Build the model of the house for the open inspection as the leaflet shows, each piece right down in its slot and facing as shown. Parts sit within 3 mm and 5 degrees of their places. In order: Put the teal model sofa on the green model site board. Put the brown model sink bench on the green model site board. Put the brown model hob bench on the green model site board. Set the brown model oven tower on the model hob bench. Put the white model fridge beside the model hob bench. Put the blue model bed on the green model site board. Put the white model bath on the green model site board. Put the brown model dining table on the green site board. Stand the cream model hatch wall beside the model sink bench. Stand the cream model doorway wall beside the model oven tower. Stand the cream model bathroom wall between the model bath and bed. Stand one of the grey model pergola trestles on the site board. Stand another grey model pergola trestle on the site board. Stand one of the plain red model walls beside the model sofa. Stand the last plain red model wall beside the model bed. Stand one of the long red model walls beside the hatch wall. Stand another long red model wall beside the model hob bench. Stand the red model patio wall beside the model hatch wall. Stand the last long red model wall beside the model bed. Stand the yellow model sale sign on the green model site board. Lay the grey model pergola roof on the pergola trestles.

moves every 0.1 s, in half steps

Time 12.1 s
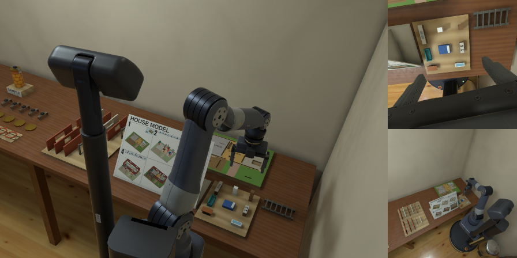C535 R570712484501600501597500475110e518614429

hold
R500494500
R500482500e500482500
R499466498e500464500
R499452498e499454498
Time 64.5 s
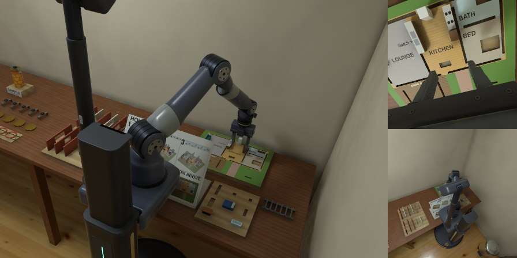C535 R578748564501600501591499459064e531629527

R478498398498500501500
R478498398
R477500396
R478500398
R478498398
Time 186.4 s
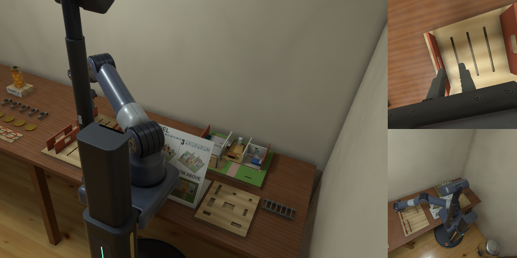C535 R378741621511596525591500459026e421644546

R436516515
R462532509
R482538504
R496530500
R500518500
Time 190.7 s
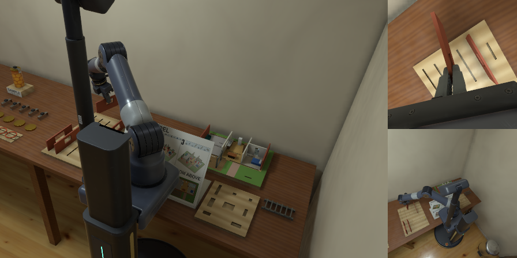C535 R408730621518596521575501433005e433631546

R610498490500526500500
R611498492500526500500
R611498492499528498500
R608498491499528498500
R608500491500526500500
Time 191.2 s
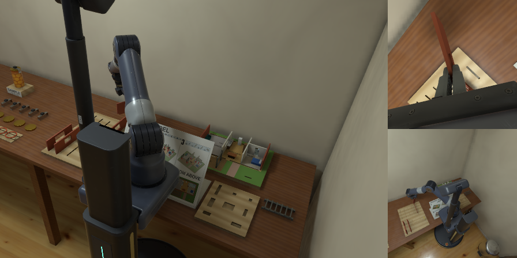C535 R438730619522596516555501417005e447623546

R608498491502526499500
R610498490499526498500
R608498491499526498500
R606498490500526500500
R606498490502526499500
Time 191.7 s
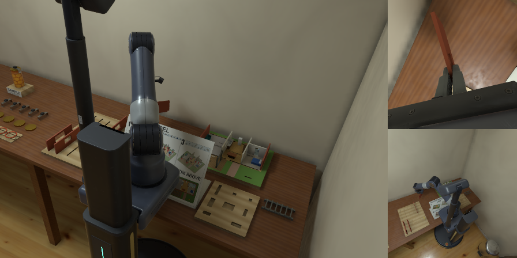C535 R467730617525596510533501406005e461619547

R608498489500526500500
R608498491500526500500
R608498491500526500500
R607498492499526498500
R608496491501528497500
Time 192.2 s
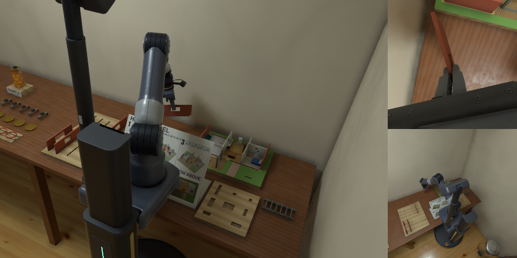C535 R496730615527596503509500400005e475619548

R608496491502528499500
R608498489500526500500
R608498489500526500500
R608498489500526500500
R607496492501526497500
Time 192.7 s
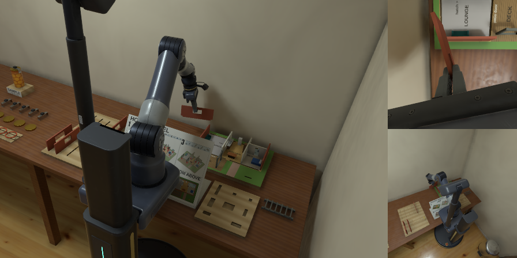C535 R526730612527596496484501401005e490622548

R608498491499526498500
R604498491500526500500
R604500491502526499500
R600506491502522499500
R585514493500518500500
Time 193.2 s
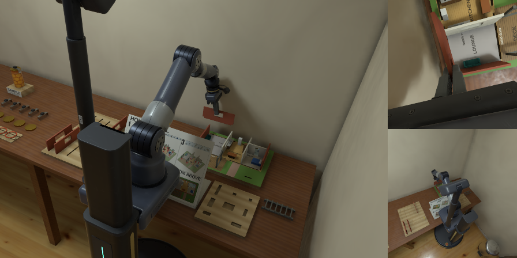C535 R554731610525596490462501408005e505631549

R564526496
R542538496
R522548496501500497500
R508554498
R500560500
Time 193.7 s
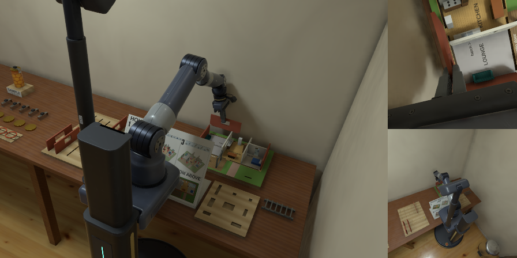C535 R562744609526596489459501409005e512641552

R500562500
R499548498
R499528498
R499512498
R499504498
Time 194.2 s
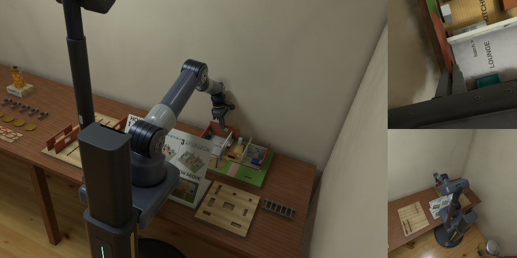C535 R562753609526596489459501409005e513648555

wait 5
R499498498
hold
hold
R497504495
R497510493
R499510494
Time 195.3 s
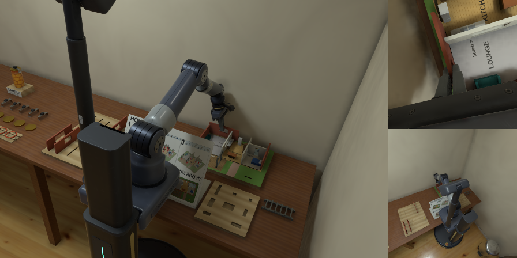C535 R561755609526596489459501409005e513648555

R501510497
R499510498
R499510498
R499508498
R499508498
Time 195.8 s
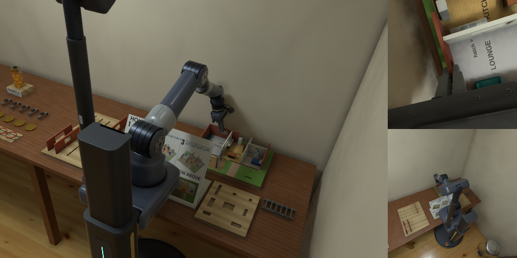C535 R561758609526596490459501409005e514650556

R499504498
R499502498
hold
hold
R499502498500500500511
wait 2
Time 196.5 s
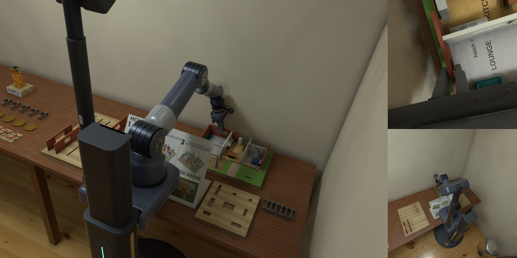C535 R561759609525596489459501409016e514651556

hold
R501486497
R501466497
R495440498
R488418497500496500500
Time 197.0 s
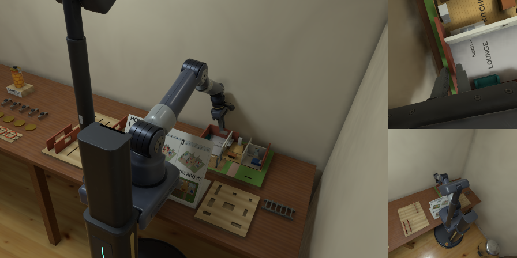C535 R561752609526596490459501409016e513646554

R463424496500488500510
R429452494501476502500
R404476493499468503500
R395490492499466503500
R395498494501466502500
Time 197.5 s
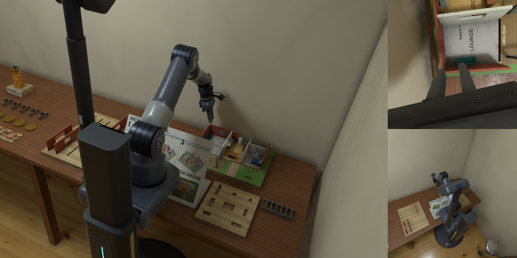C535 R542740608526596495480501402026e501629550

R395500492501466502500
R395500492499466503500
R395500492499466503500
R395500492501466502500
R393498493501466502500
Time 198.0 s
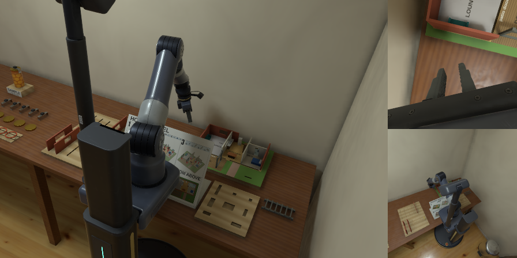C535 R513741607525597504513501401026e486621548

R395498492499466503500
R396498492499466503500
R395498492499466503500
R395498492499466503500
R395500492499466503500
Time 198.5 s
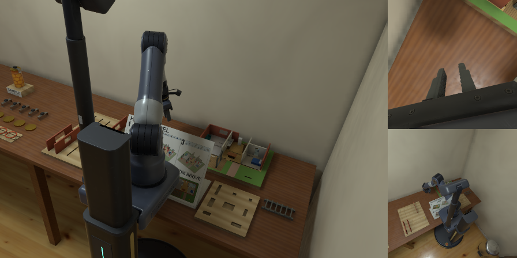C535 R483740606522597511544500410026e471617546

R395500492499466503500
R395498492499464503500
R394498491499464503500
R394498491499466503500
R395498492499466503500
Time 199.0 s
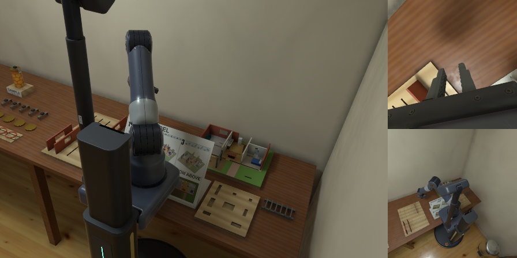C535 R454741604516597516571500429026e457617544

R395498492499466503500
R396498492499466503500
R396500492499468503500
R396506492498470501500
R411516494498476501500
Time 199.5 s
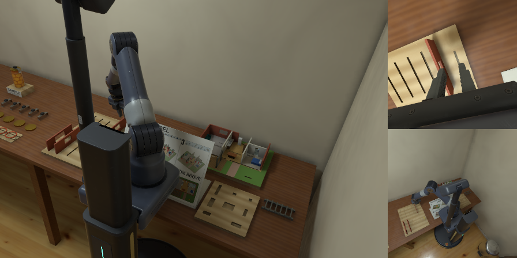C535 R425741603510598519589500454026e443619541

R440532495
R470538497501498502500
R490532498
R499518498
R502508499
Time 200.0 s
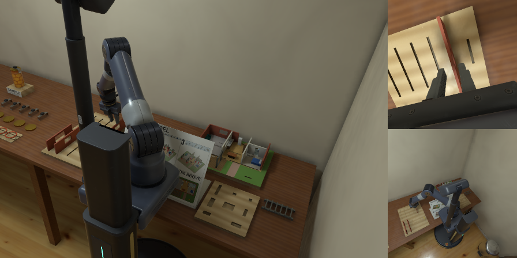C535 R416749602508598519591501459026e437626544

hold
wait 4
R504498498
hold
hold
hold
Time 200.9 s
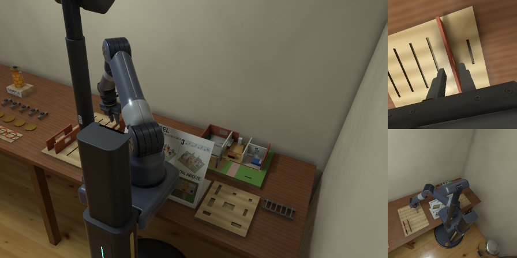C535 R417749602508598519591501459026e437626544

R503512507
R509526518500500500490
R513536523
R513538523
R510532515
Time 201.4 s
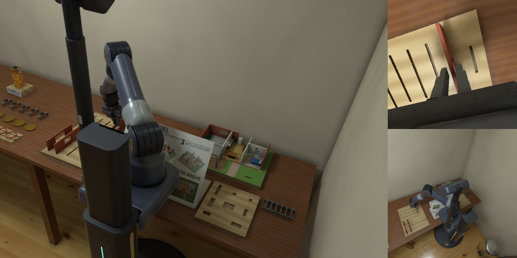C535 R419757607508598519591500458016e437632549

R503522505
R502510499
R501502497
hold
R501498497500500500484
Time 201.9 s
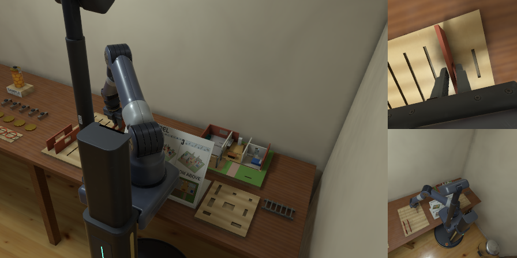C535 R419760608508598519591501459016e437635551

hold
hold
hold
R502496499
R502484499
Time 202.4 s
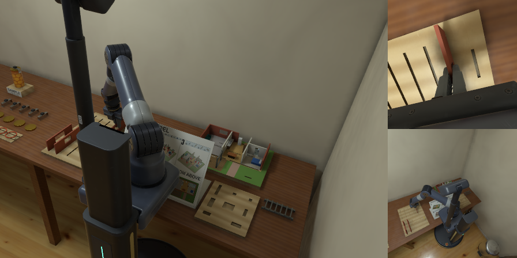C535 R419759608508598519591500459005e437634551

R502468499
R501440497
R504416498
R520406495500504500500
R541410494500510500500
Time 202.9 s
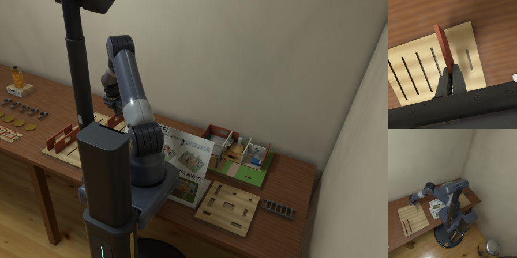C535 R422740607508598519590501457005e441623544

R574436492500518500500
R598470491500524500500
R610490490500528500500
R612496489499528498500
R612498489499528498500
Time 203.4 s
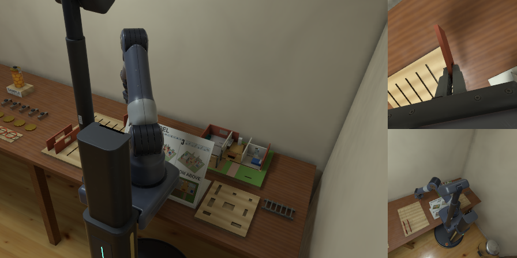C535 R449734605513598517578501437005e455614540

R612500489500528500500
R614500488500528500500
R612498489502528499500
R611498487501528497500
R613498486499528498500
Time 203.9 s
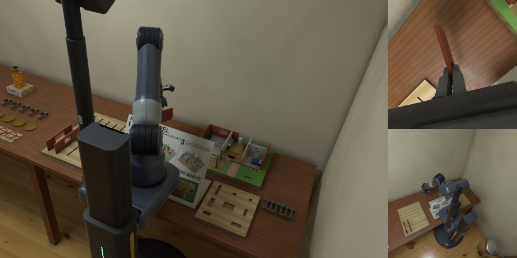C535 R479734602517598513558501419005e470612540

R612498489500528500500
R614498488500528500500
R612500489499526498500
R610500490499526498500
R611498487500528500500
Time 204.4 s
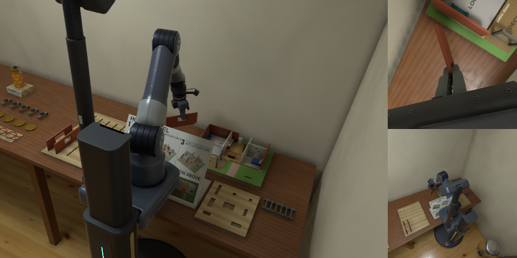C535 R510735599519598508536500407005e485613540

R611496487502528499500
R611498487501528497500
R610500490499528498500
R610498490500528500500
R611498487500528500500
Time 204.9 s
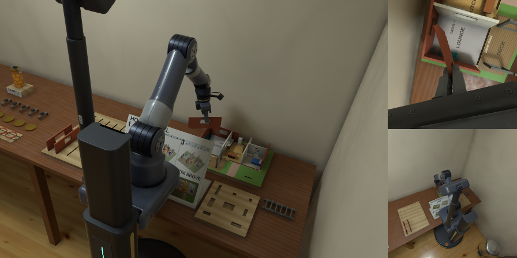C535 R540734596520598502510500400005e500617540

R611498487502528499500
R608498489501526497500
R610496490499528498500
R609498488500528500500
R611498487502528499500
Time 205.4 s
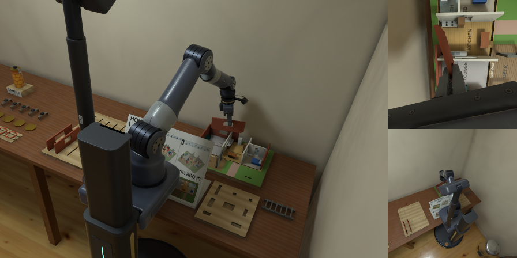C535 R570734593520598497484500401005e515626540

R609498488501528497500
R608496489499526498500
R606498490500526500500
R595502490502522499500
R578508492501516497500
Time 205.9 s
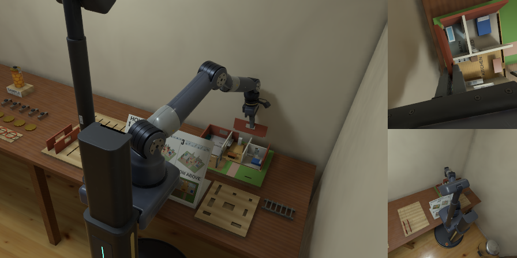C535 R598735590519598493461501408005e530642539

R555512494499510498500
R533516495
R521522497
R513526498
R506528499
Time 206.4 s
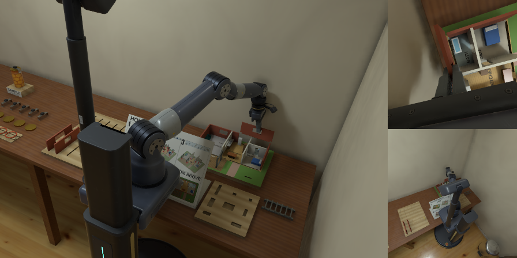C535 R606741589519598491459500409005e536653540

R502530499
R499542498
R497552499
R497544499
R497530499
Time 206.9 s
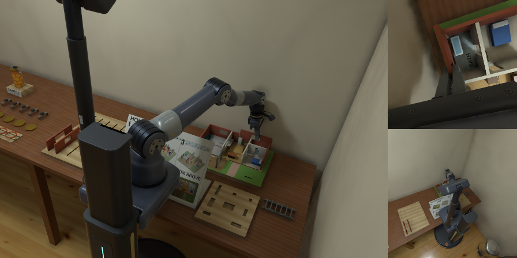C535 R606752589519598492459500409005e538660541

R499512498
R500502500
hold
hold
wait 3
R496498497
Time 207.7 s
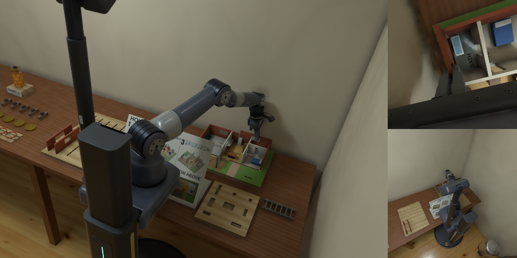C535 R606753589519598492459500409005e538662541

hold
hold
hold
R496504497
R494510496502500499500
R494512496
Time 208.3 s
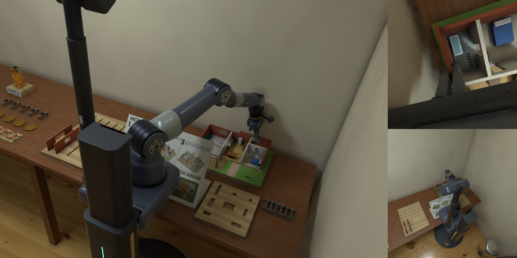C535 R605755589520598492459501409005e538661541

R496510497
R497510499
R499508498
R499508498
R499508498
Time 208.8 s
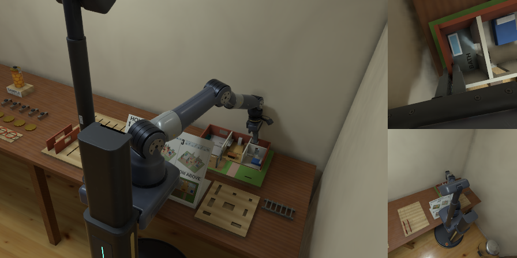C535 R605758589520598492459501409005e538662542

hold
hold
R499502498500500500511
hold
hold
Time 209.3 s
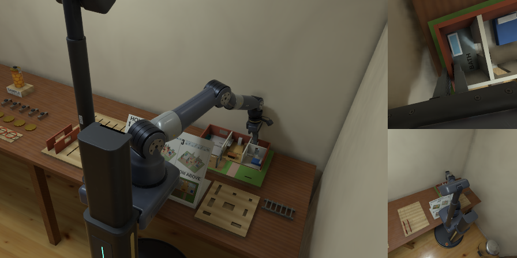C535 R605759589519598492459501409015e538663542

hold
R497494499
R497474499
R497452499500498500500
R490426498
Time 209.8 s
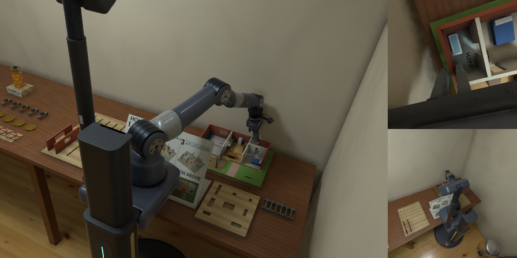C535 R605754589520598493459501409016e537659541

R472416498500496500510
R439432498501490502500
R410466496499484503500
R395488497499480503500
R388496498501480502500
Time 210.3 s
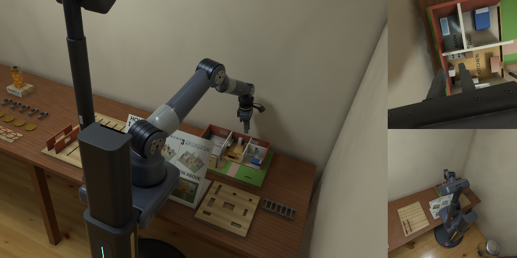C535 R587740589519598495470501405026e527637539

R388500498502480504500
R391500499500480504500
R393500498500482504500
R391498499500482504500
R391498499499480503500
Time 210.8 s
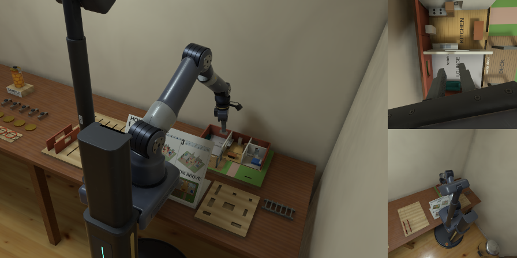C535 R557741589517598499488501401026e513624540

R393500498499480503500
R391500499500480504500
R391500499500480504500
R393500498500482504500
R391498499502482504500
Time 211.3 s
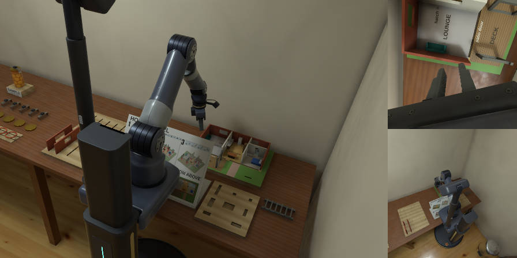C535 R527741590515599501506500400026e498617540

R393498498501480502500
R390500497499480503500
R390500497500480504500
R392498496500480504500
R394498495500480504500
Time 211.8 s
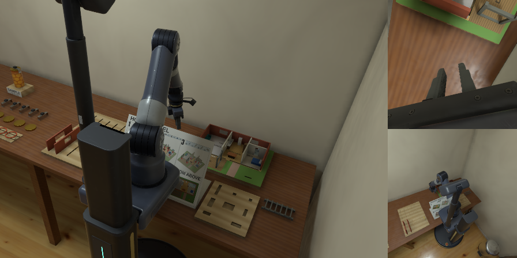C535 R498741590512599504525501403026e483613540

R392500496497480504500
R391500494497480504500
R391500494500480504500
R395498492500482504500
R393498493499482503500
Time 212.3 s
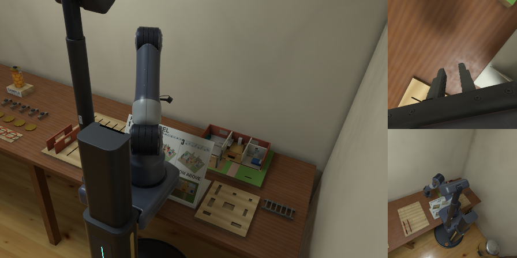C535 R468741589509599505542500409026e467612540

R392498491499480503500
R394500491497480504500
R394500491498480505500
R394498491500480504500
R393498489499480503500
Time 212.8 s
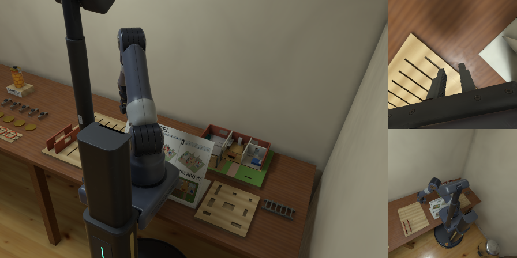C535 R438741587506600505559500419026e451613538

R395498488497480504500
R394498486497480504500
R396498485499482503500
R396498485499482503500
R394498486497480504500
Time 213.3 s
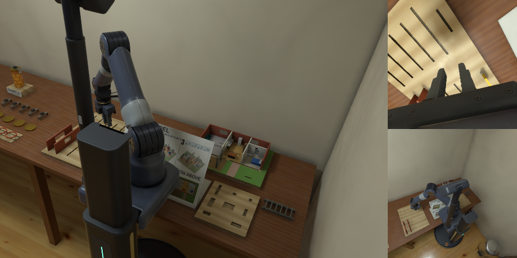C535 R409741584504600504572500431026e436618536

R393498484497480504500
R392498482497480504500
R394498482499480503500
R397498483499480503500
R396498481497480504500
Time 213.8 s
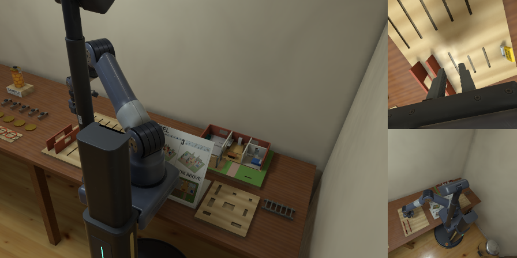C535 R379741580501600502584500446026e422625533

R394500482497482504500
R396502481499482503500
R400508481498484501500
R424522485498490501500
R451538490
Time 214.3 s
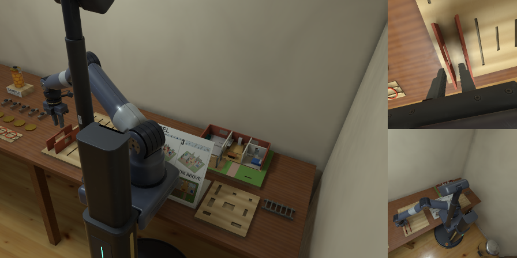C535 R352743576500600500591500459026e409639531

R480536494
R495528498
R502512499
hold
R502498499
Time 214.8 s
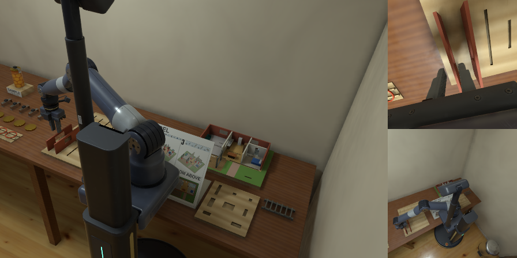C535 R349749575500600500591500459026e406644531

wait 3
R504498500
hold
hold
R502500499
hold
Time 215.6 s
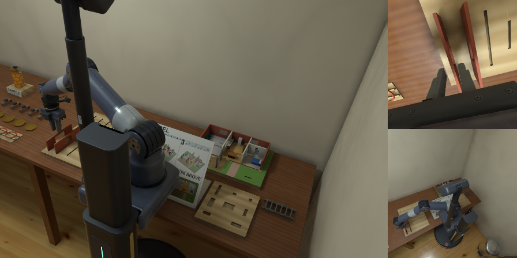C535 R350750575500600500591500459026e406644531

hold
R504514503
R504528509500500500490
R506540513
R506540513
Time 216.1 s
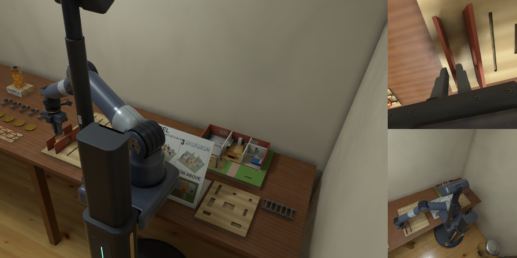C535 R350756577500600500591500459016e405648533

R506534508
R504522503
hold
hold
hold
R502500499501500502484
